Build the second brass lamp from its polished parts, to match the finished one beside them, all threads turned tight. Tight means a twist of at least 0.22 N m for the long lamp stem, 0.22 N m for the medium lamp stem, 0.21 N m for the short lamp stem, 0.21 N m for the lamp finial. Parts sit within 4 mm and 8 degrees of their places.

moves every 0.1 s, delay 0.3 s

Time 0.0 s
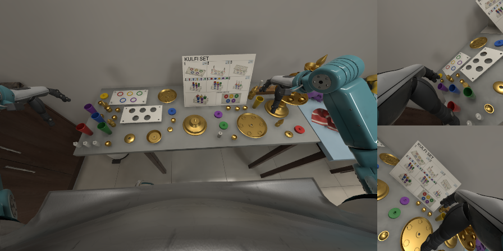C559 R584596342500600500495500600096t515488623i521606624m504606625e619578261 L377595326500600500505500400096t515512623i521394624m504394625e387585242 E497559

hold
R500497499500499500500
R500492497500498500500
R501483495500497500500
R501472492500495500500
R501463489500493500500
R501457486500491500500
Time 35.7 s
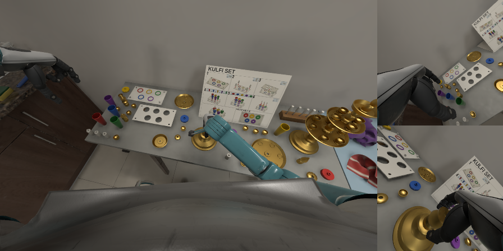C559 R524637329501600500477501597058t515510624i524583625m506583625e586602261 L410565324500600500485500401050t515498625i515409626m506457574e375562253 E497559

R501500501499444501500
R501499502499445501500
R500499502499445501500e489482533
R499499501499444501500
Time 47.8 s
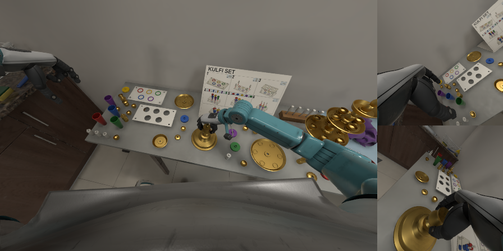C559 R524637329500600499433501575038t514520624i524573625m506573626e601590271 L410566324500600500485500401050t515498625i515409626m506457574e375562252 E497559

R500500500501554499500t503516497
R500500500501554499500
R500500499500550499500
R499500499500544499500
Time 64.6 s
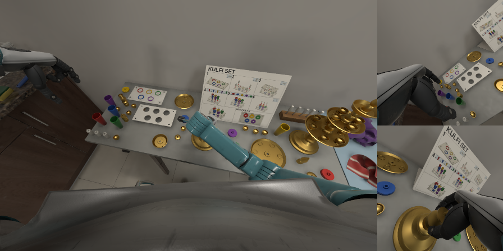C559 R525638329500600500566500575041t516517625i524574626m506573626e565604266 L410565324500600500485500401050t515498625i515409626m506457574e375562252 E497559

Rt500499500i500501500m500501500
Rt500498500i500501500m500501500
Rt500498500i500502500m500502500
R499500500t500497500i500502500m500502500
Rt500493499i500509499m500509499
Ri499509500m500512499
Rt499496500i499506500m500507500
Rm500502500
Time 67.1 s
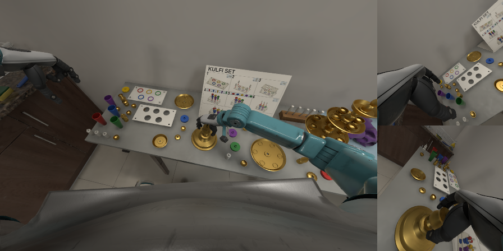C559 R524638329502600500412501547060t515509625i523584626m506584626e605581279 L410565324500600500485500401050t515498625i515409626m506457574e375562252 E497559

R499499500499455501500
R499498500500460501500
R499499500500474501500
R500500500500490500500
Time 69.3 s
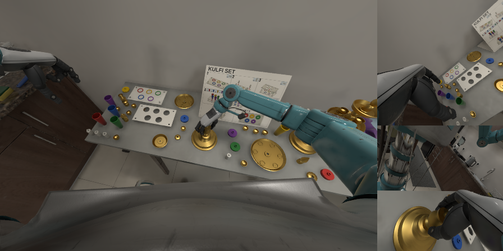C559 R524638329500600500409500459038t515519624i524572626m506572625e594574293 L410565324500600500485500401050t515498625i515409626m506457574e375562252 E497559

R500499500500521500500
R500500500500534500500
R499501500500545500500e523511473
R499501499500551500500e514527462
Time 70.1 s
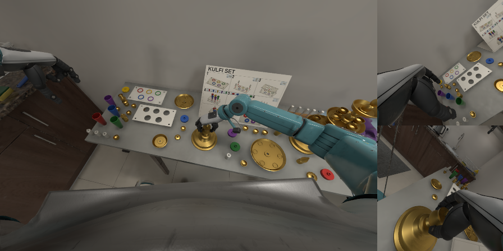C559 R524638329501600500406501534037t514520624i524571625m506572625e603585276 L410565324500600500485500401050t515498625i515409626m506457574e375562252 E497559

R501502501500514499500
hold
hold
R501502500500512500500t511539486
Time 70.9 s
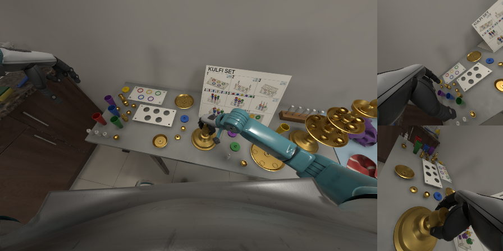C559 R524638329499600500445499584037t511520624i524571625m508572625e596596265 L410566324500600500485500401050t515498625i515409626m506457574e375562253 E497559

hold
hold
R502502501499512500500t515539485
R501501500499522500500
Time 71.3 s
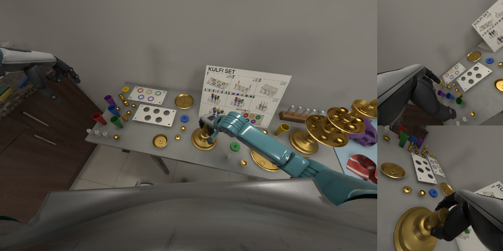C559 R524638329500600501453499589036t510520624i525570625m506572625e594597265 L410566324500600500485500401050t515498625i515409626m506457574e375562253 E497559

R501500500500517500500
hold
R501500500500503499500t516538486m500480493
hold
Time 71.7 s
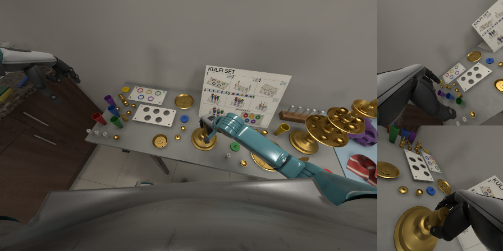C559 R524639329499600500471500596035t511521623i525570625m505571625e590600262 L410566324500600500485500401050t515498625i515409626m506457574e375562252 E497559

hold
R501500500499513500500
R501500500499522500500t517538485i496480493m500480492
R500500500500518500500
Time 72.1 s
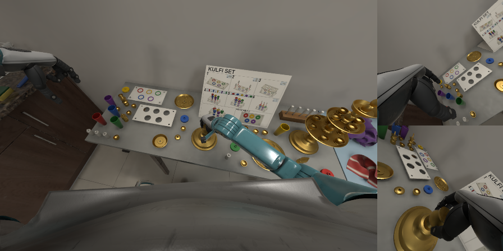C559 R524639329500600500472500596035t511521624i525570625m506571625e590600262 L410566324500600500485500401050t515498625i515409626m506457574e375562252 E497559

hold
Rt519539485i495480494
hold
hold
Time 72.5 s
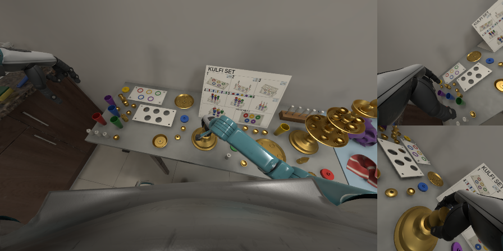C559 R525639329500600500491500600034t511521623i526569625m506571625e584603260 L410566324500600500485500401050t515498625i515409626m506457574e375562252 E497559

Rt514530491i497485496m499485495
Rt506510499i499495499m500495499
Rt500499500i500501500m500501500
Rt500499500m500501500
Rt500499500i500502500m500502500
Rt501499500i500502500m500502500
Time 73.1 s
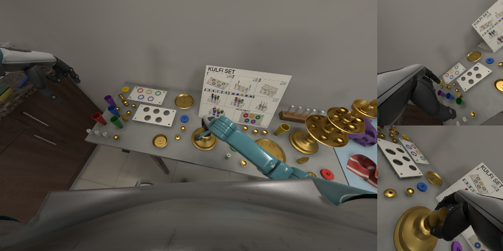C559 R524639329500600500491500600036t511520624i526570625m506572625e584603260 L410566324500600500485500401050t515498625i515409626m506457574e375562252 E497559

Rt501495500i500506500m500505500
Rt503490500i499511500m500510500
Rt503490500i499511500m500511500
Rt503494500i499508500m500506500
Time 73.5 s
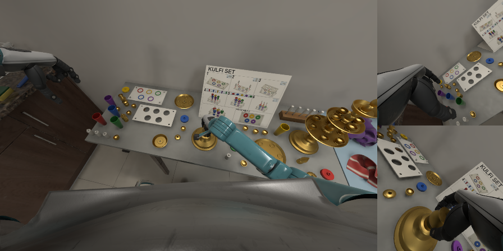C559 R524639329500600500493500600043t511517624i526574625m506576626e583603260 L410566324500600500485500401050t515498625i515409626m506457574e375562252 E497559

Ri499503500
Ri499501500
R500499500
R500494500t500501501
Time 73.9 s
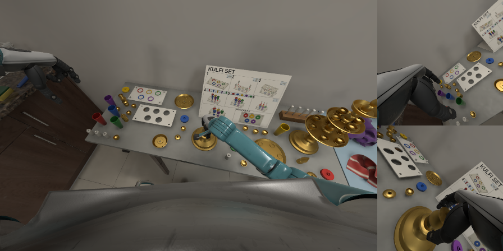C559 R524639329500600500493500600062t515508624i524585625m506585626e583603260 L410566324500600500485500401050t515498625i515409626m506457574e375562252 E497559

R500487500
R500477500t500501500
R500468500
R500464500
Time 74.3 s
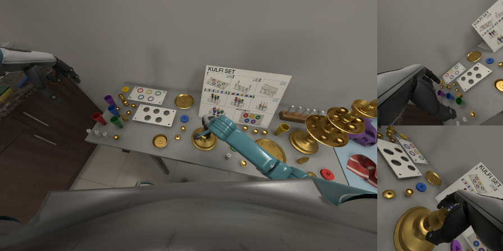C559 R524636329500600500493500600062t515508625i524585625m506585626e583603260 L410566324500600500485500401050t515498625i515409626m506457574e375562252 E497559

R500465500
R500474500e497495515
R500483500
R500492500
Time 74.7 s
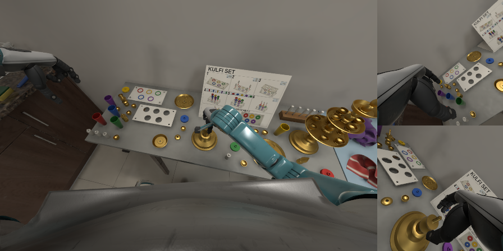C559 R524622329500600500493500600061t515509624i524585625m506585626e582602265 L410566324500600500485500401050t515498625i515409626m506457574e375562252 E497559

hold
hold
hold
R500498500e497499498 L500498500e498495498
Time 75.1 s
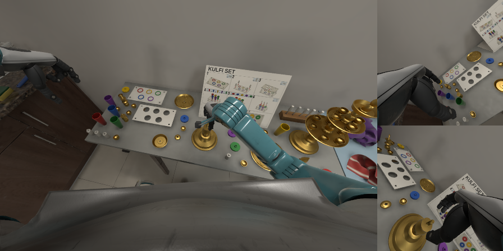C559 R524617329500600500493500600061t515509624i524585625m506585626e582601268 L410565324500600500485500401050t515498625i515409626m506457574e375562253 E497559

R500491500e491496494 L500492500e496484495
R500483500e488490491 L500483499e495473493
R500477500e487485491 L500476499e495468494
R500473500e486483493 L500473500e496467497
R500476500e488483494 L500476501e497471497
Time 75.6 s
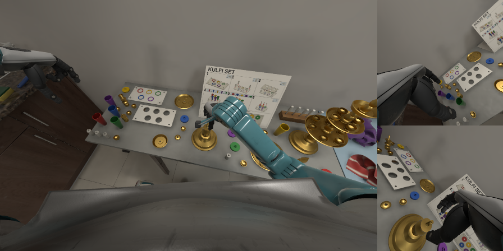C559 R524616329500600500493500600061t515509624i524585625m506585626e578601266 L410565324500600500485500401050t515498625i515409626m506457574e373558251 E497559

R500480500e491483494 L500480501e498474496
R500482500e492483493 L500481500e498476496
R500482500e491483492 L500481500e498475495
R500486500e491484489 L500487500e498476493
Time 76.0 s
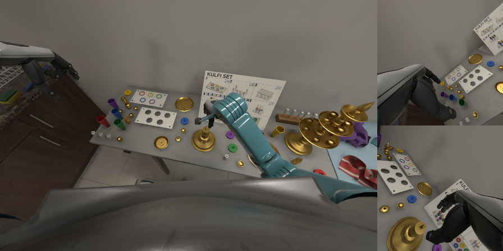C559 R524615331500600500493500600061t515509624i524585625m506585626e574604265 L410564326500600500485500401050t515498625i515409626m506457574e372555252 E497559

Re491491490 L500494500e498484494
Le499494497
hold
hold
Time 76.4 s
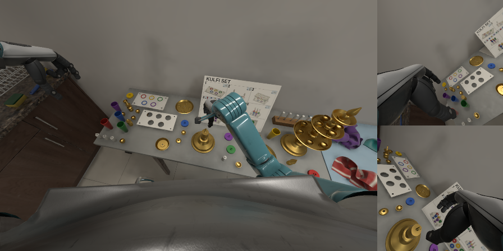C559 R524617332500600500493500600062t515509624i524585625m506585626e570605262 L410565327500600500486500401050t515498625i515409626m506457574e371553250 E497559

hold
hold
B500498494
B500495484
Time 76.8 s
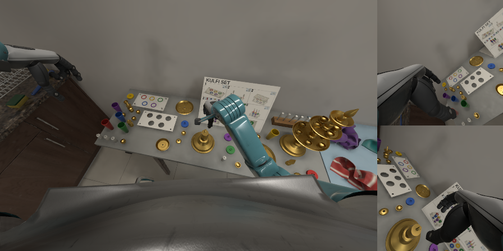C559 R524617332500600500493500600062t515509624i524585625m506585626e569606262 L410566327500600500485500401050t515498625i515409626m506457574e371553250 E497559

B501491472
B501487461
B501484451
L501500500 B501482443
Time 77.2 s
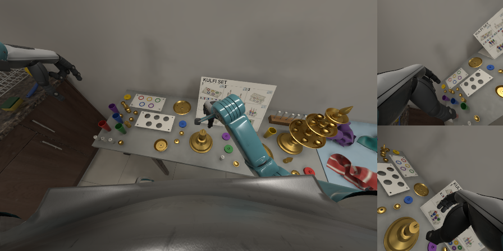C559 R524617332500600500493500600062t515509624i524585625m506585626e569606263 L410566327500600500485500401050t515498625i515409626m506457574e370553248 E497559

B501480436
B501478431
B501476427
B501475424
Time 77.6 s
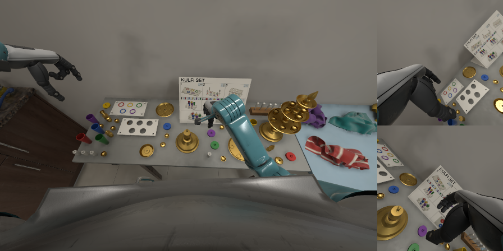C559 R524617332500600500493500600062t515509624i524585625m506585626e570606262 L410566327500600500485500401050t515498625i515409626m506457574e371553250 E497559

B501475423
B501476425
B501477428
B501479433
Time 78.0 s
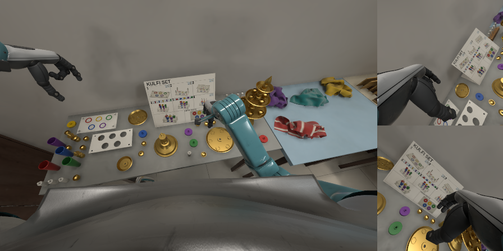C559 R524617332500600500493500600062t515509624i524585625m506585626e567606263 L410566327500600500485500401050t515498625i515409626m506457574e369553246 E497559

B501481439
B501483447
R499500500500500499500 B501486456
B501489466
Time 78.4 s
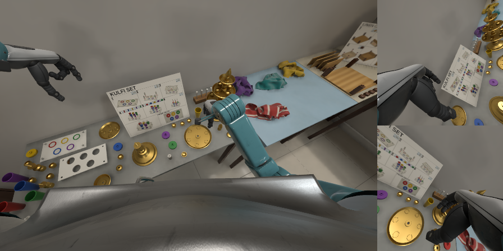C559 R524617332499600500493500600062t515509624i524585625m506585626e569606262 L410566327500600500485500401050t515498625i515409626m506457574e371553250 E497559

B500492477
B500496489
hold
hold
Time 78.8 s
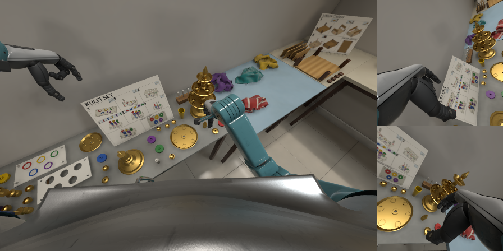C559 R524617332500600500493500600062t515509624i524585625m506585626e569605262 L410566327500600500485500401050t515498625i515409626m506457574e371553250 E497559

hold
hold
hold
hold
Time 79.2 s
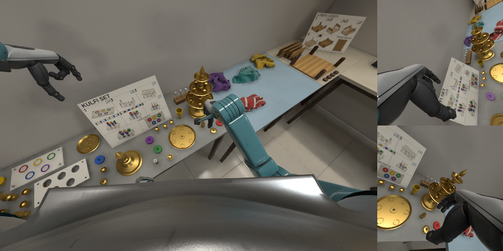C559 R524617332500600500493500600062t515509624i524585625m506585626e570605262 L410566327500600500485500401050t515498625i515409626m506457574e371553250 E497559

hold
R500501500 L500501500
R500506500e495507497 L500506500e499503499
R500514500e490517494 L500514500e498508498
R500521500e488524493 L500522500e497513497
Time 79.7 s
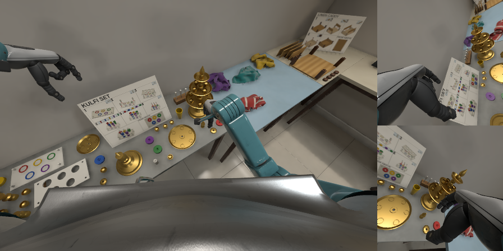C559 R524617332500600500493500600062t515509624i524585625m506585626e569605262 L410566327500600500485500401050t515498625i515409626m506457574e371553250 E497559

R500525500e489525492 L500525501e497515496
R500526500e490524492 L500525500e497515496
R500522500e490523494 L500522500e497515497
R500516500e488522497 L500516500e498514500
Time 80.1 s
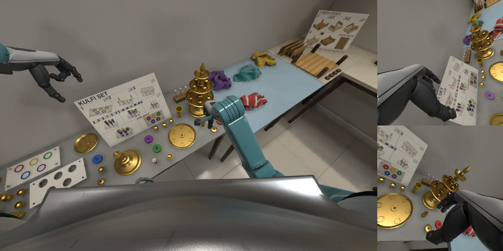C559 R524619331500600500493500600062t515509624i524585625m506585626e565607258 L410567326500600500485500401050t515498625i515409626m506457574e370551248 E497559

Re488515499 Le498508501
L500501499
hold
hold
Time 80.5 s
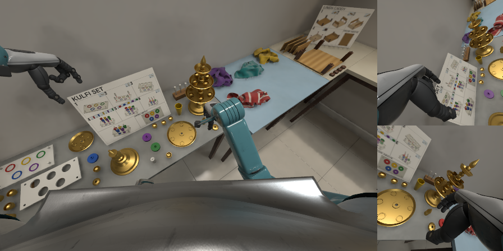C559 R524617330500600500493500600062t515509624i524585625m506585626e561607255 L410566325500600500485500401050t515498625i515409626m506457574e369548246 E497559

hold
hold
Lt500501500i501498500m500500503
Lt500505500i503493500m499497519
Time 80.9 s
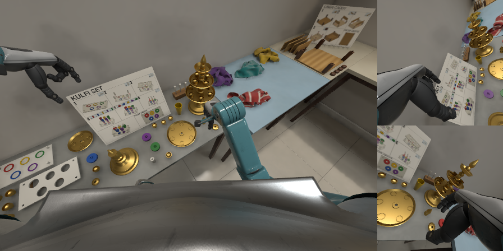C559 R524617330500600500493500600062t515509624i524585625m506585626e560608255 L410566324500600500485500401050t515498625i515409626m506457574e369548246 E497559

Lt500510499i506489499m498478540
Lt500512498i506489498m500453545
Lt500509499i506493499m501449529
Lm502463509
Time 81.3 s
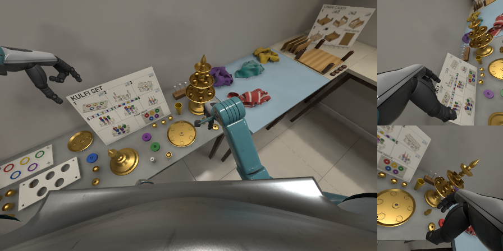C559 R524617330500600500493500600062t515509624i524585625m506585626e560608255 L410566324500600500485500401061t515503625i518402626m505453597e369548246 E497559

Lt500502500m501478501
hold
Lm500494500
Rt500503500i500498500m500498500 Lt500498501i500502501m500502500
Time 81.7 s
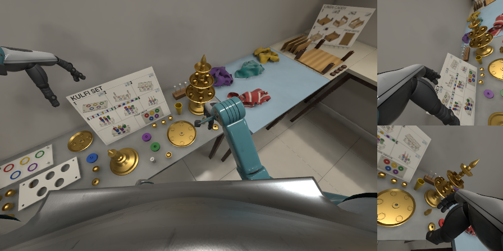C559 R524617330500600500493500600062t515509624i524585625m506585626e560608255 L410566324500600500485500401096t515512623i524394624m506397626e369548246 E497559

R499503500499503500500t500508500i500492500m500492500 L503505501499497500500t500492501i500508501m500508499
R499506501497507500500t500512500i500488500m500488500e498499505 L507511502498493500500t500489502i500511501m500511500
R498511503495514500500t500512500i500488500m500487500e499497512 L514522504495487500500t500487501i500512500m500511500
R498515506492520500500t500510500i500488500m500487500e497495516 L520532507493480500500i500510499m500512500
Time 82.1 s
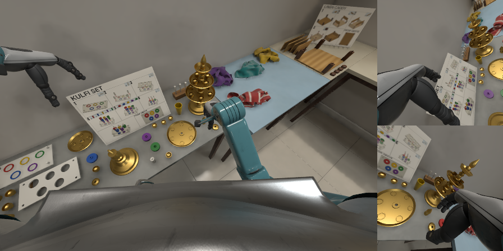C559 R524618330500600499495501600056t515511624i524582625m506582626e560608255 L410566325500600499487500401096t515510624i524398625m506398626e369548247 E497559

R496519507490525502500t500509500i500489500m500489500e487495515 L525540508492476500500i500511500m500512500
R496522507490528503500t500509500i500494500m500494499e486494516 L527543508491473499500t500496498i500512500m500512500
R496523506490530504500t500503500i500496500m500497499e493493519 L528545508491472498500t500492499i500512500m500512500e528529533
R496523506490530505500t500504500e498492521 L528545508491472497500t500489500i500512500m500512500e524518528
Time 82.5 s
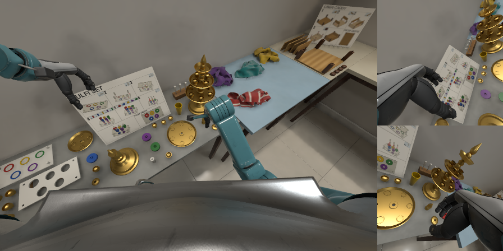C559 R523625332496599487527514595024t515526624i524565626m506564626e557606260 L420582327503599489519488402067t515497625i524415625m506415625e375558258 E497559

R497523507491530506500t500503499i500497499m500497499e499492519 L527545507492473496500t500488500i500512500m500512500e520509524
R497523507492530507500t500501500i500499500m500499500e500492517 L527544507493473495500t500489500i500512500m500512500e521510521
R496524506493530509500t500503499i500498499e501493515 L527544507494474494500t500490500i500506500m500506500e525518517
R496525506493530509500t501507498i499496499m500498499e503493513 L527545507494474494500t500490500i500505500m500506500
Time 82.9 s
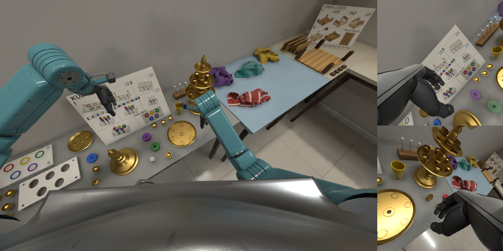C559 R520635334481596478564530571016t515531624i524562625m506562625e555603269 L432601330515597479555474421039t515484624i524431626m506430626e386567271 E497559

R496525507495530510500t500500501i500501500m500501500e504494511 L527545506495475494500t500489500
R496525507496529510500t500498501e505496509 L528545506496476493500t500494499i499506499m500505499
R495524506497527510500e506497506 L528545506496477493500t500499500i500501500m500501500
R495522505498525509500e505498504 L528544506497477493500t500499500i500501500m500501500
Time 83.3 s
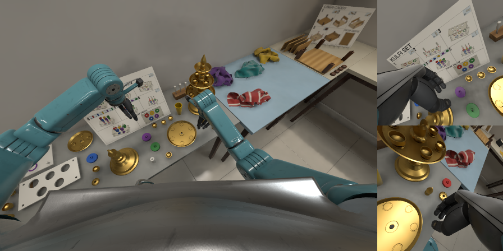C559 R518645337461590481581543539010t516535623i523560625m506561624e556600275 L443618333529593479576464446021t515473625i524437626m506437626e398576277 E497559

R497516504499519507500e504499502 L528543506498477493500t501489497i499504499m500505498
R498510502500512505500e503500500 L528543506499477492500t500497500i500499500m500499500
R499504501 L527541505500479493500
R500502500 L524538504500481494500
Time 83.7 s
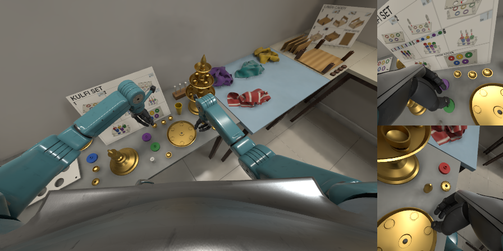C559 R515654340445583496583556506016t515532624i524562625m506563625e557599277 L457639336547587488585451480009t516466623i523441625m506441624e411586277 E497559

R500501500500500500500 L518528503500486495500
L511517502501491497500
L505508501501495499500
hold
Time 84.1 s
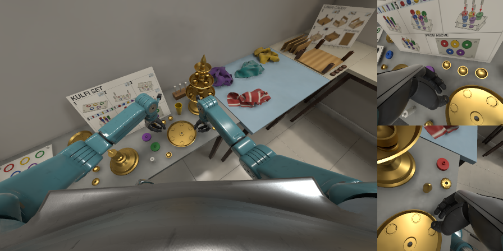C559 R515655340443582497582557504016t515532624i524562625m506563625e558599277 L466652338556583500583444500015t515468624i524438625m506438625e423592276 E497559

hold
hold
hold
Le496497503
Le490492507
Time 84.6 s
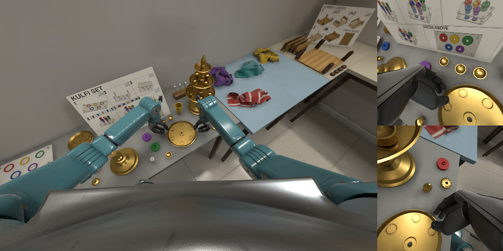C559 R515655340443582497582557504016t515532624i524562625m506563625e558599277 L468655338556583503583444504015t515468624i524438625m506438625e424593276 E497559

Le487487511
Le487485512
Le489484512
Le490484512
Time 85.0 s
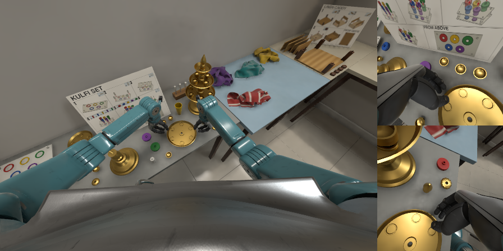C559 R515655340443582497582557504016t515532624i524562625m506563625e558599277 L468654338556583503583444503015t515468624i524438625m506438625e421590278 E497559

hold
hold
hold
hold
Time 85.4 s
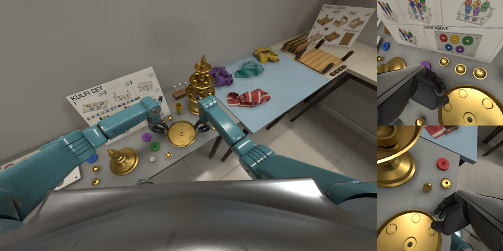C559 R515655340443582497582557504016t515532624i524562625m506563625e558599277 L468654338556583503583444504015t515468624i524438625m506438625e417584283 E497559

R500499501e508497505
Re516493511
R500500500e520491514
Re520489515
Re519487516
